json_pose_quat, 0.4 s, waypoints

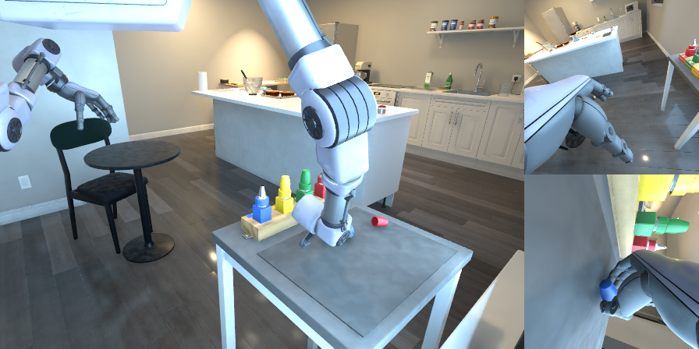R 127 -528 873, 0 -81 -58, 100 0 0, 33, tips 15 23 124, 23 71 125, 5 71 125, -11 40 66, -27 37 59. L 460 194 1146, -18 -26 -95, -77 64 -3, 96, tips 15 12 123, 26 -105 124, 5 -106 125, -16 -106 122, -40 -102 103. Base. Camera -582 -148 1347, 92 -17 -37, -18 -98 1
{"right": {"position": [0.127, -0.528, 0.873], "rotation": [0.322, 0.628, 0.630, -0.323], "gripper": 0.033, "thumb": [0.015, 0.023, 0.124], "index": [0.023, 0.071, 0.125], "middle": [0.005, 0.071, 0.125], "ring": [-0.011, 0.040, 0.066], "little": [-0.027, 0.037, 0.059]}, "left": {"position": [0.460, 0.194, 1.146], "rotation": [0.139, 0.415, -0.895, 0.084], "gripper": 0.096, "thumb": [0.015, 0.012, 0.123], "index": [0.026, -0.105, 0.124], "middle": [0.005, -0.106, 0.125], "ring": [-0.016, -0.106, 0.122], "little": [-0.040, -0.102, 0.103]}, "base": [0.000, 0.000, 0.000]}

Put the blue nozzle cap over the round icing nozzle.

{"right": {"position": [0.128, -0.528, 0.874], "rotation": [0.318, 0.630, 0.634, -0.317], "gripper": 0.023, "thumb": [0.015, 0.026, 0.124], "index": [0.022, 0.066, 0.125], "middle": [0.005, 0.065, 0.125], "ring": [-0.012, 0.040, 0.066], "little": [-0.027, 0.037, 0.060]}, "left": {"rotation": [0.139, 0.422, -0.892, 0.085]}}
